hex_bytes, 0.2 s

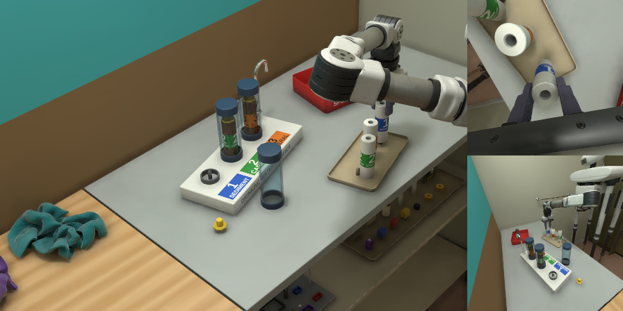R 308 978 1510, 0 100 1, -64 -1 77, 35. Base. Camera 1949, -5 59 81, 100 8 0

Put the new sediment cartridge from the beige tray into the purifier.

80580164D80781977EFFF800800800
